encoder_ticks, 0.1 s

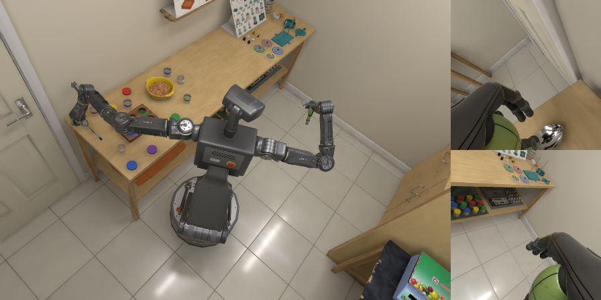R joints 10 84 38 116 90 -102 22, 343 -429 297, 0 0 -100, 100 0 0, 96, tips 15 -12 123, 21 106 124, 4 106 125, -13 107 122, -28 104 102. L joints 105 102 -105 48 58 -92 96, 87 835 60, 10 -6 -99, 86 -49 12, 28, tips 15 -25 124, 23 -68 125, 6 -69 125, -10 -40 66, -21 -39 59. Torso joints 338. Base. Camera -856 83 1551, 55 -6 -83, 17 -97 18
2163,3005,2481,3363,3072,885,2303,96,15,-12,123,21,106,124,4,106,125,-13,107,122,-28,104,102,3244,3209,855,2589,2703,1006,3143,28,15,-25,124,23,-68,125,6,-69,125,-10,-40,66,-21,-39,59,338,0,0,2048

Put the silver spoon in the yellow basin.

2163,3005,2481,3363,3072,885,2303,96,15,-12,123,21,106,124,4,106,125,-13,107,122,-28,104,102,3244,3206,846,2583,2710,1014,3144,28,15,-25,124,23,-68,125,6,-69,125,-10,-40,65,-21,-39,59,338,0,0,2048
